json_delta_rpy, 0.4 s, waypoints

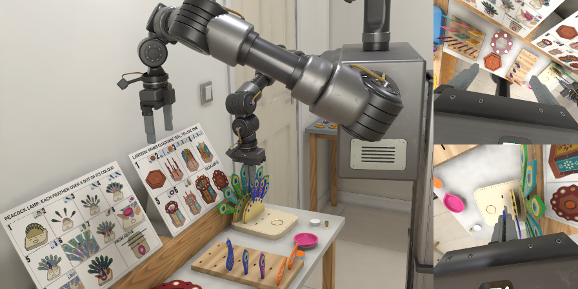R 446 -335 941, -3 -8 -100, 94 -34 0, 4. L 584 113 1245, 0 0 -100, 0 -100 0, 110. Base. Camera 100 1225 1571, 27 -92 -29, -96 -27 -6

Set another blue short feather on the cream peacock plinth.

{"right": {"position": {"x": 4.8, "y": -21.5, "z": 4.1}, "rotation": {"roll": -1.4, "pitch": 0.0, "yaw": -0.7}, "grip": 0.00}, "left": {"position": {"x": 0.2, "y": 0.3, "z": -0.3}}}
